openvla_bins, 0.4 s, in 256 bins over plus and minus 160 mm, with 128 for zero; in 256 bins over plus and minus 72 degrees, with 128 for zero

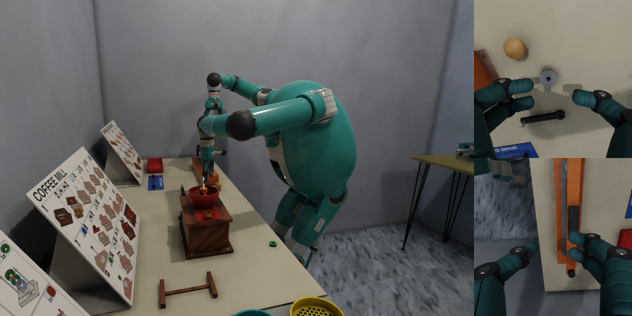R -121 -162 1436, -3 97 24, -96 4 -29, 38, tips 0 -28 145, 12 27 146, -12 27 146. L -125 89 1173, -1 96 28, -4 28 -96, 42, tips 0 30 129, 12 -29 130, -12 -29 131. Base. Camera 442, 2 -97 -24

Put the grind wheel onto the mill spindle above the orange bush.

128 128 128 128 128 128 77 128 128 128 128 128 128 128 128 128 122 149 140 129 124 127 85 128 128 128 128 128 128 128 128 128 128 128 128
